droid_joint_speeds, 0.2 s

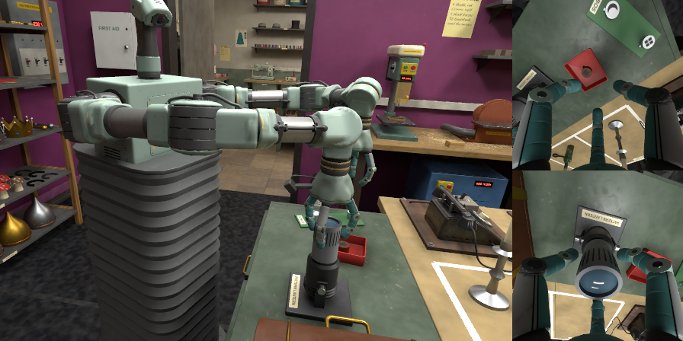R joints 97 7 -99 62 -112 104 106, 596 -20 184, 0 1 -100, -11 99 1, 66, tips 0 -41 147, 35 21 146, -35 21 146. L joints 93 39 -83 83 -132 124 104, 564 256 224, 0 0 -100, -22 98 0, 54, tips 0 35 146, 31 -18 147, -30 -17 146. Torso joints 428. Base. Camera 792 -657 566, -49 80 -35, 85 53 4

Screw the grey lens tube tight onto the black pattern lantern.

[0.08, -0.04, -0.18, -0.03, 0.20, -0.12, -2.17, 0.54, 0.000, 0.000, 0.000, 0.000, 0.000, 0.000, 0.000, 0.000, 0.000, 0.00, 0.00, 0.00, 0.00, 0.00, 0.00, 0.00, 0.62, 0.000, 0.000, 0.000, 0.000, 0.000, 0.000, 0.000, 0.000, 0.000, 0.000, 0.000, 0.000, 0.00]
